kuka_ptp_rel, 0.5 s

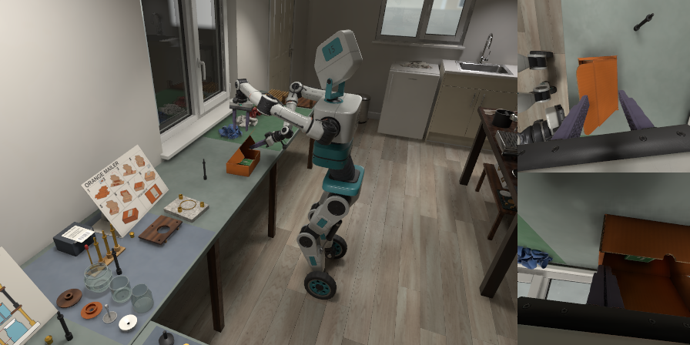R joints 97 12 -131 112 -161 75 128, 555 -45 96, 85 7 -51, -7 100 1, 2. L joints 112 11 -105 58 -68 91 -36, 575 82 274, 5 0 -100, 98 17 5, 62. Torso joints 354. Base. Camera -216 1752 1064, 32 -80 -51, -93 -38 1

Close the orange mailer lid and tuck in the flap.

R: PTP_REL {A1 -0.03, A2 0.05, A3 -0.01, A4 -0.05, A5 -0.04, A6 -0.10, A7 0.00}
R: GRIP(0.0)
L: PTP_REL {A1 -5.12, A2 -0.54, A3 -0.47, A4 2.76, A5 -0.04, A6 -1.71, A7 -1.21}
